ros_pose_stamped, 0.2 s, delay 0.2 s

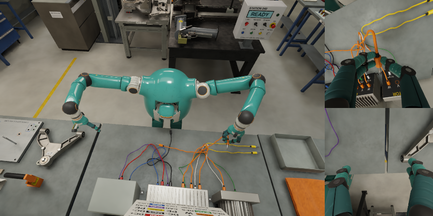R 345 -501 1076, -1 -1 -100, 1 -100 1, 126, tips 0 -75 146, 12 74 147, -12 74 147. L 345 402 1063, 9 -5 -99, 38 93 -1, 8, tips 0 11 145, 12 -15 146, -12 -14 146. Base. Camera 798 26 1972, -59 -5 -80, -8 100 0
right_pose: {position: {x: 0.3452, y: -0.5008, z: 1.0764}, orientation: {x: 1.000, y: 0.005, z: -0.004, w: 0.003}}
right_gripper: {position: 0.1261}
right_thumb: {thumb_x: 0.0000, thumb_y: -0.0750, thumb_z: 0.1456}
right_index: {index_x: 0.0115, index_y: 0.0737, index_z: 0.1467}
right_middle: {middle_x: -0.0115, middle_y: 0.0737, middle_z: 0.1467}
left_pose: {position: {x: 0.3447, y: 0.4017, z: 1.0627}, orientation: {x: 0.192, y: 0.980, z: -0.017, w: 0.051}}
left_gripper: {position: 0.0081}
left_thumb: {thumb_x: 0.0000, thumb_y: 0.0112, thumb_z: 0.1447}
left_index: {index_x: 0.0115, index_y: -0.0146, index_z: 0.1465}
left_middle: {middle_x: -0.0115, middle_y: -0.0136, middle_z: 0.1462}
base: {forward: 0.0000, left: 0.0000, turn_left: 0.000}

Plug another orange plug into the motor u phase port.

right_pose: {position: {x: 0.3455, y: -0.5006, z: 1.0764}, orientation: {x: 1.000, y: 0.005, z: -0.004, w: 0.003}}
right_thumb: {thumb_x: 0.0000, thumb_y: -0.0749, thumb_z: 0.1456}
right_index: {index_x: 0.0115, index_y: 0.0736, index_z: 0.1468}
right_middle: {middle_x: -0.0115, middle_y: 0.0736, middle_z: 0.1468}
left_pose: {position: {x: 0.4344, y: 0.4663, z: 1.0161}, orientation: {x: 0.077, y: 0.996, z: -0.008, w: 0.050}}
left_gripper: {position: 0.0006}
left_thumb: {thumb_x: 0.0000, thumb_y: -0.0104, thumb_z: 0.1329}
left_index: {index_x: 0.0115, index_y: 0.0034, index_z: 0.1385}
left_middle: {middle_x: -0.0115, middle_y: 0.0043, middle_z: 0.1383}
base: {forward: -0.0001, left: 0.0001, turn_left: 0.000}
